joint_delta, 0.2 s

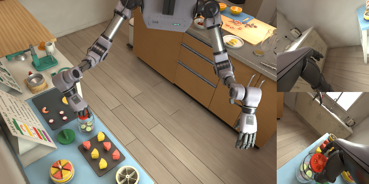R joints 31 26 75 57 -91 -61, 569 -377 144, 0 0 -100, 51 86 0, 38, tips 15 10 124, 24 82 125, 5 45 64, -12 42 57, -28 39 52. L joints 23 24 89 24 -75 0, 592 425 175, 0 0 -100, -100 0 0, 96, tips 15 12 123, 26 -105 124, 5 -106 125, -16 -106 122, -40 -102 103. Torso joints 693. Base. Camera 1335 -2 1144, -70 -8 -71, -15 99 4

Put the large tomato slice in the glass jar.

R496495493496509493485t501506500i499492500m500500500r500500500l500500500 B500500500
